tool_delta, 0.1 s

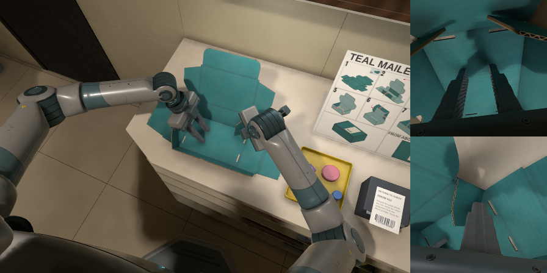R 61 891 455, -17 90 39, 38 43 -82, 0. L -85 916 467, 36 92 -15, 38 0 92, 36. Base. Camera 934, -8 89 44, 100 9 0

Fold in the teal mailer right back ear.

R534516494499499500501 L506499514500501500501 B500500500
